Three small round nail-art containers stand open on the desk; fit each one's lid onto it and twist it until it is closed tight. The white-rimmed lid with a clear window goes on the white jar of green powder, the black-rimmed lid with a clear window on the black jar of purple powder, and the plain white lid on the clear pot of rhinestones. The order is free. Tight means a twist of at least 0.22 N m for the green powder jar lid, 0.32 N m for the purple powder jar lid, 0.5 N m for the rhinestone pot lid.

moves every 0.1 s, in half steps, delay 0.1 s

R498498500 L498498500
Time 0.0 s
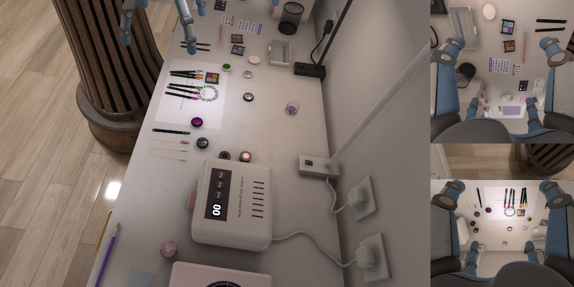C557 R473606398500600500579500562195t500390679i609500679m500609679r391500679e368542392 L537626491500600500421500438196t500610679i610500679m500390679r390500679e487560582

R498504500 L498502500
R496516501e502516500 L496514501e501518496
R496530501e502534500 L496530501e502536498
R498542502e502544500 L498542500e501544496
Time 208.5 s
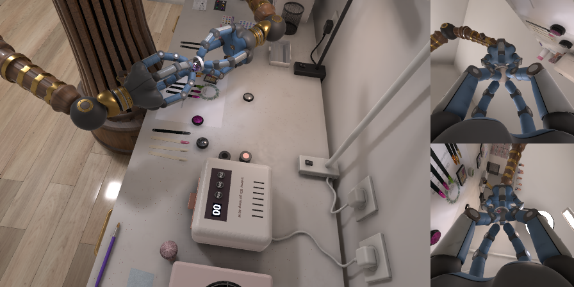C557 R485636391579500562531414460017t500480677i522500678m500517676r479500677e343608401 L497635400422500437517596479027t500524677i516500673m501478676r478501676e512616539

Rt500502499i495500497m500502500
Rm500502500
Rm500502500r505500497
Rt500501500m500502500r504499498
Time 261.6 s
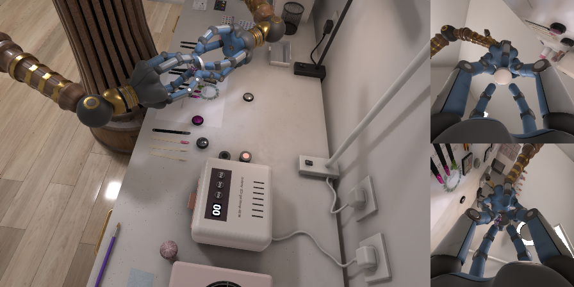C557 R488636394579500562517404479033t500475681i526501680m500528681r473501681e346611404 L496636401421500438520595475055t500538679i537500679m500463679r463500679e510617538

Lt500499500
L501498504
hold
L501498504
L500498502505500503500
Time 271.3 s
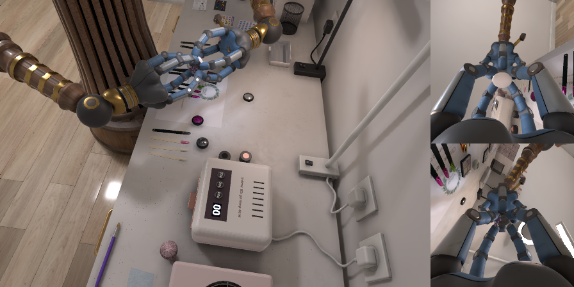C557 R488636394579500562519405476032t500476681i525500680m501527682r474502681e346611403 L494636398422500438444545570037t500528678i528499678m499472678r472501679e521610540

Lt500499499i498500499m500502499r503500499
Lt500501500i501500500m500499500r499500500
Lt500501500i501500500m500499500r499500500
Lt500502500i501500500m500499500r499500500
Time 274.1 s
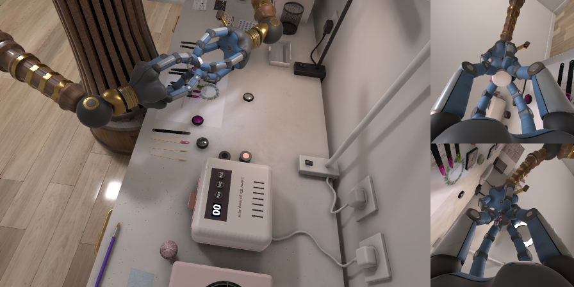C557 R488636394579500562509401488032t500476681i526500680m501527682r474502681e346612405 L494636399422500438441530575039t500529679i530500677m501471679r472500678e522609540

hold
hold
hold
hold
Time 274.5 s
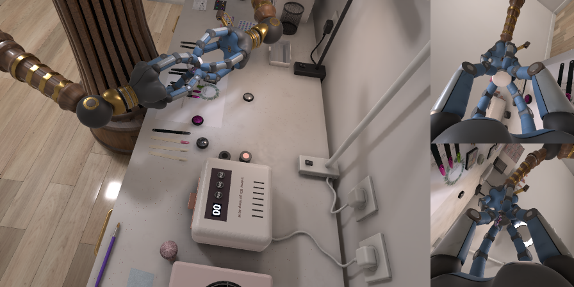C557 R488636394579499562509401488032t500476681i526500680m501527682r474502681e346612405 L494636399422500438441530575038t500529679i530500677m501471679r472500678e522609540

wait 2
Rt500525486i467500481m499464479r534498480 Lt500480489i477500488m498529484r526499485
Rt500533480i458500471m499454469r544498470 Lt500471482i464500477m498541472r539499474
Rt500534478i456500469m499453467r545498468 Lt500469480i461500475m498544469r541499471
Rt500534479 Lr541499471
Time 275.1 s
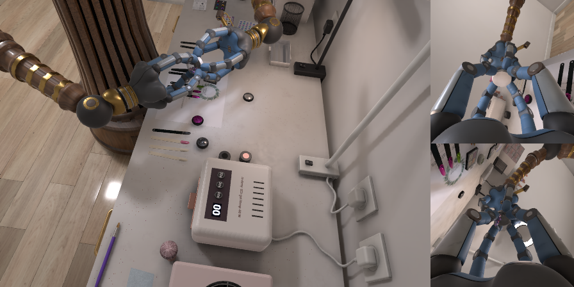C557 R488636394579499561509401488031t500476681i525499680m501527681r474502681e346612405 L494636399422500438441530575037t500528678i529500677m501471679r472500678e522609540

R498498502503500503500 L500500500497500497500i461499475m498544469
R497496505508500507500 L500500500492500493500r541500471
R495496505510498508500 L502502498490500492500e504498489
R495494507510498510500 L503502497490500490500
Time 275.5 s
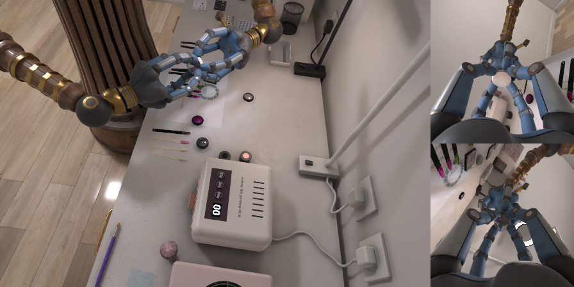C557 R487636394579500561512402484031t500476681i525499680m502527681r474502680e346612405 L494636399422499438442535573037t500528678i530499677m499471679r473502677e522609540

R496492509510498510500 L505504497490500490500i461502475r540496472
R494492510512498508500e497490488 L505504497490500490500
R494492510510498506500e499492488 L507506496492498490500i461504475m503543469r540494472
R496490509507496505500 L509506496494498491500
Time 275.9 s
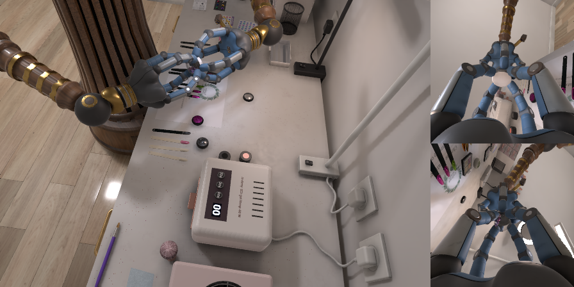C557 R487636394580501560518404477031t500476681i525497680m504526681r475504680e344611404 L494636398421499439445544571036t500528678i529497677m496472678r473503677e522609538

R496490511507496503500 Li461506475m506543470r540493472
Li460503473m505543470r540497472
hold
L507506496499496496500
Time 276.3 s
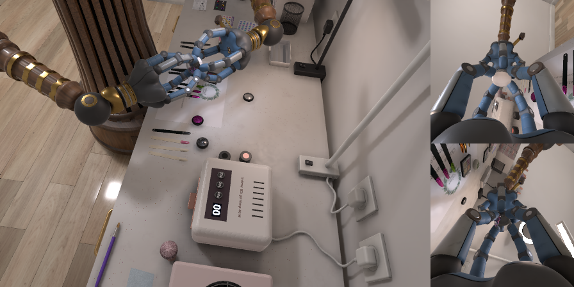C557 R487636394580501560520405475031t500476681i525497680m504526681r475504680e344611404 L494636398421499439446546570036t500528678i530497677m496473678r474504677e522609538

hold
hold
hold
R496492509t500533479i458503471m496455470r543496471 L508504498t500472483i462503476m505540473r537496475
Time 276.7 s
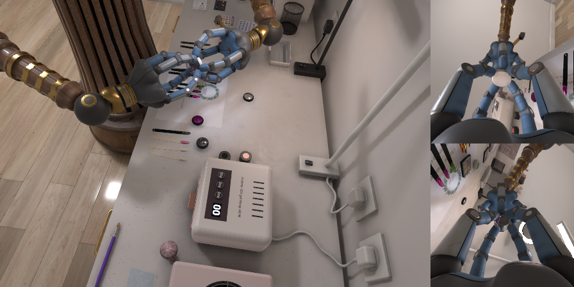C557 R487636394580501560520405475031t500476681i525497680m504526681r475504680e344611404 L494636398421499439446546570036t500528678i530497677m495473678r474504677e521610538

R498494509t500530482i461503475m496459474r539496475 Lt500475486i467503480m505535477r533496479
Rt500528484i464503478m496462477r536496478 L506504501t500478488i470504484m505532481r529495483
R498494509t500527485i466503479m496464478r534496479 L506502501t500480489i473504485m505529482r527495484
R497494507t500526486i467503481m496465480r533496481 Lt500481490i475504487m504528484r525496486
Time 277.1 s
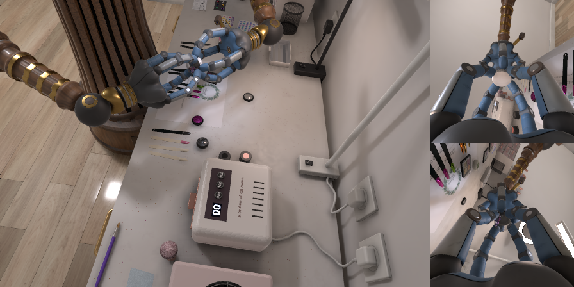C557 R487636394579501561520405475031t500476681i526497680m504527681r475504680e344611404 L494636398421499439445546570036t500528678i530496677m495472678r473504677e521610539

Rt500525487i468503482m496466481r532496482 Lt500482491i476504488m504526486r524496487
Ri469503482m496467481r531496482 Li477504488m504525486r523496487
Rt500524487i470503483m496468482r530496483 Lt500483491i478503489m504524487r522496488
Li479503489
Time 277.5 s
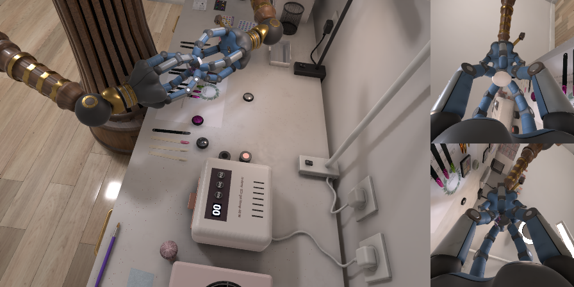C557 R487636394579501561520405475032t500475681i526497681m504527681r475504680e344611403 L494636398421499439445546570037t500529678i530497677m496472678r473504678e521610539

Lt500483492i479503490
Rt500523487i471503483 Lm504523488r521496489
Rm496469483r529496484 Lt500499501m504503501
Li487502495m502502501r513497494
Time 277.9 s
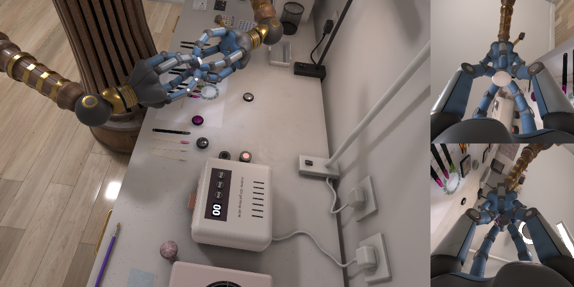C557 R487636394579501561520405475032t500475681i526497681m504527681r475504680e344611403 L494636398421500439445546570037t500529679i530497677m496472678r473505678e521610539

Lt500498500i487502494m502503500
Lm501503498r511496494
Li485503493r511496495
Lm501503499
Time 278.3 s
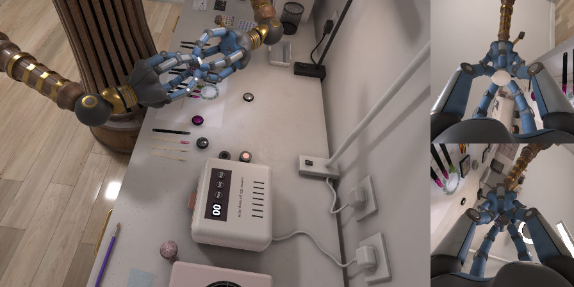C557 R487636394579500561520405475032t500475681i526497681m503527681r475503680e344611403 L494636398421500438445547570040t500531680i532496678m497472680r474505677e521610539

hold
hold
hold
hold
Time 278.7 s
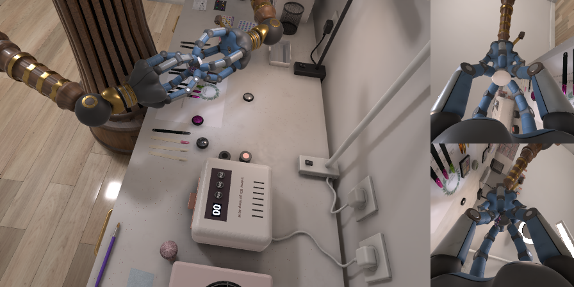C557 R487636394579500561520405475032t500475681i526497681m503527681r475503680e344611403 L494636398421500438445547570040t500531680i532496678m497471680r474505677e521610539

hold
hold
Lt500498500m502502500
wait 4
Lt500488501m503508500
